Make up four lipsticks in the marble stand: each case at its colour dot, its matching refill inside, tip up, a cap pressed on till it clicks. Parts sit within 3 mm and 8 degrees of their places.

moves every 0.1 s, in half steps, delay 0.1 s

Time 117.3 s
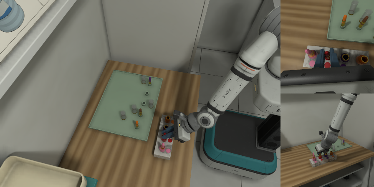C553 R522719353435576504506500600013e600594379

R500502500500500500510
R500502502500500500509
hold
R500502500
hold
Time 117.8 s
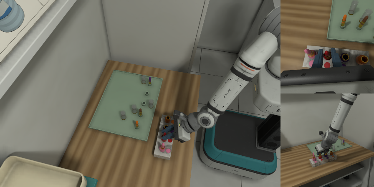C553 R522719354434575504506500600022e600594379

hold
hold
R500478500
R500452502
R500422514
R498412531500502500504
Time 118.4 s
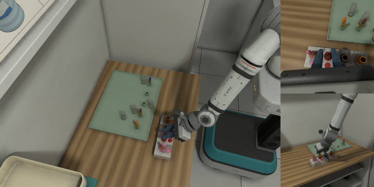C553 R522715354434575504506500600022e602591380

R492430564500508500500
R488464592500514498500
R486496611500518498500
R485514615500518498500
R485520615500516500500
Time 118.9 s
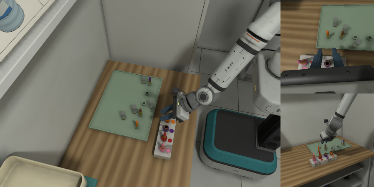C553 R520702371436576509514501599026e606580392

R487522615500516500500
R487522615500516500500
R487522615502518498500
R485522615502518498500
R485522613500516500500
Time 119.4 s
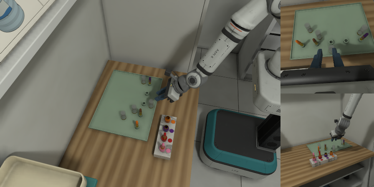C553 R517707398438576517527501596026e599582404

R487522613500516500500
R488520610500516500500
R489518600500514500500
R491516586500512498500
R492512564500510498500
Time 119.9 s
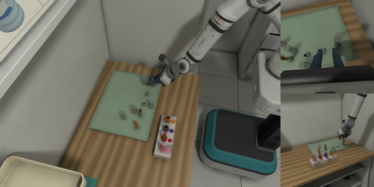C553 R513713429442577526541501591026e593585419

R496506543502506500500
R499504522
R499500508500502500500
R500500500
hold
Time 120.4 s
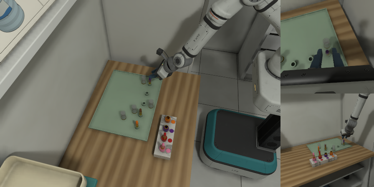C553 R512715440444577529546500589026e591587424

R500502500
R492512503
R487526506
R485538506
R486544504
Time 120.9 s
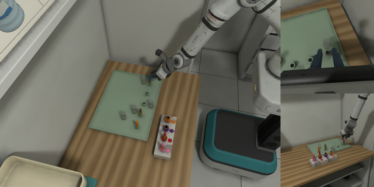C553 R511717440444577529546500589026e589590424

R492538503
R496528501
R500514500
hold
hold
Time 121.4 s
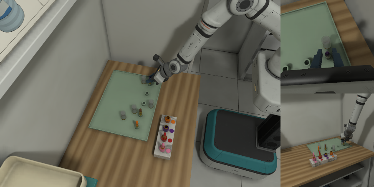C553 R509726441444577529546500589026e584597425

R502500500500500500474
hold
hold
hold
hold
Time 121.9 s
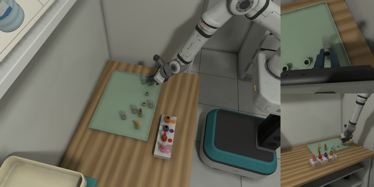C553 R509726441444577529546500589013e584597425

hold
R500478500
R501456496
R512442470500494500500
R524446440500488500500
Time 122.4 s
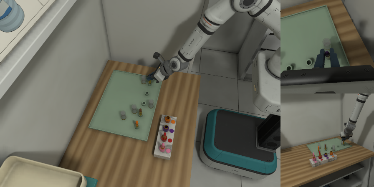C553 R509722441444577529546500589013e586593424

R531460413500484500500
R537476400500482500500
R540484392500480500500
R540484390500478500500
R540486392500478500500
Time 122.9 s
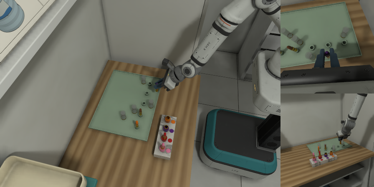C553 R518712416440577520531500595013e595584414

R540486392500480500500
R540486392500480500500
R541486394500480498500
R536488407498482498500
R530490419498484500500
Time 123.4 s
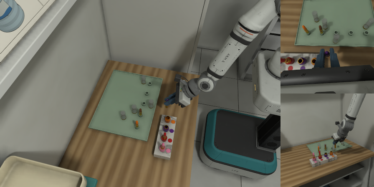C553 R528708389437577509514499599013e603579400

R522490439500488500500
R515492458500492500500
R507496479
hold
hold
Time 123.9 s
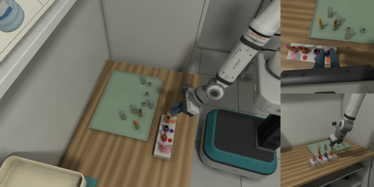C553 R533707377437577504506500600013e607577394

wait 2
R495500493
R487502481
R482502470
R477502465
R477502463
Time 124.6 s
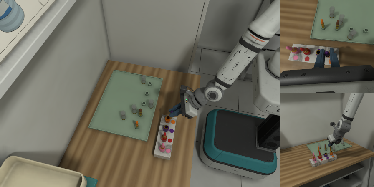C553 R530707374437577504506500600013e607579392

R479506466
R485506476
R490508483
R495512493
R497518496
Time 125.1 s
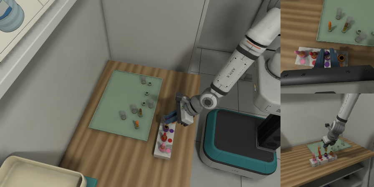C553 R526709366437577504506500600013e605583388

R500520500
R500522500
R500514500
hold
hold
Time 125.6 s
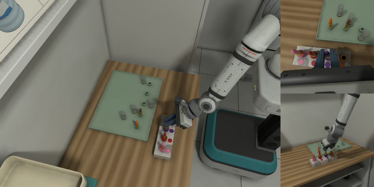C553 R525713366437577504506500600013e602586387

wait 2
R500512500
R502522500
R500528500
R500522500
R500516500
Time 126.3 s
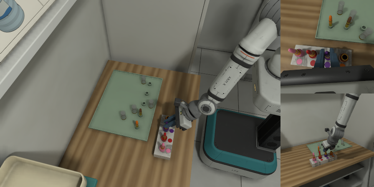C553 R525717366437577504506500600013e601589386

R500510500
hold
hold
R500506500500500498510
R500506500500500498509
hold
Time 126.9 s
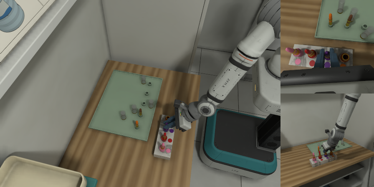C553 R525719366436577504506500600013e600590385

R500502500
hold
hold
hold
R494484501
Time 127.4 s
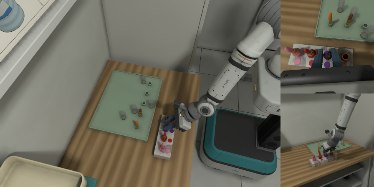C553 R525720366437578504506500600022e599590385

R484470504500500500504
R453470510500504502500
R423484516501508504500
R406496518500510502500
R406498518500508502500
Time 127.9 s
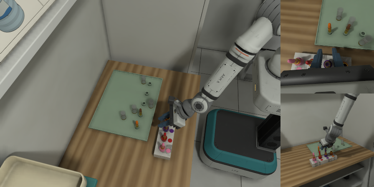C553 R517715368436577506509500600026e598590388

R416496517501508504500
R429496515501506504500
R449496511500506502500
R467496506
R482496502
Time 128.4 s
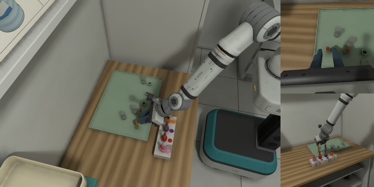C553 R497715372436576510515500599026e590599391

hold
hold
hold
R494514501
R486530504
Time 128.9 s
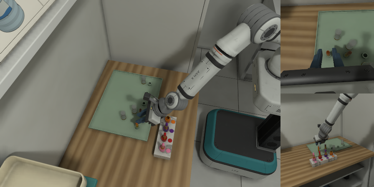C553 R494714372435576510516500599026e590600391

R482544504
R484546504
R492538501
R498528500
R500514500
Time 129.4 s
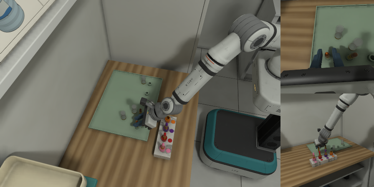C553 R491725373435576510516500599026e585608391

hold
hold
R500500500500500500474
hold
hold
hold
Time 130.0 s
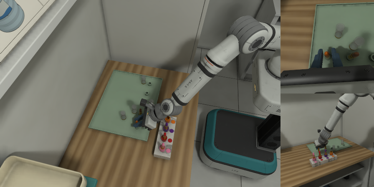C553 R491726373435576510516500599018e584610390

hold
hold
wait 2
R502480500
R506460499
R527442503
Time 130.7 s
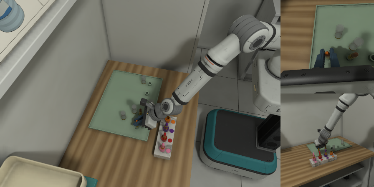C553 R491724373435575510516500599013e585609390

R553442505500498500500
R578454508500494500500
R594470510500494500500
R600482511500494500500
R602484509500494500500
